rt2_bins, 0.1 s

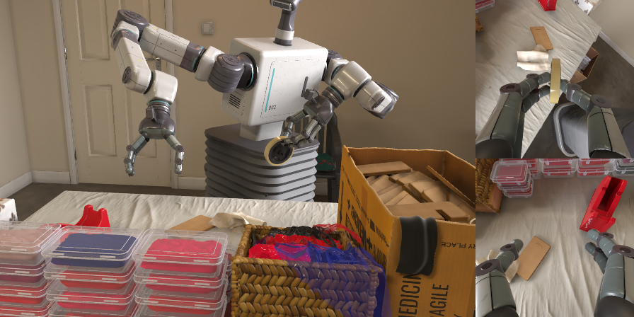R 354 -680 167, 50 -40 -77, -65 -76 -3, 100, tips 0 -59 146, 12 58 147, -12 57 147. L 459 -321 210, -36 -63 -69, -93 21 29, 11, tips 0 15 145, 12 -13 146, -12 -13 147. Camera 1310 -1188 504, -75 60 -28, 63 78 1

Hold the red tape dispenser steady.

0 123 113 123 128 128 115 52 128 128 128 128 128 128 128 128 128 124 128 128 127 121 115 255 128 128 128 128 128 128 128 128 128
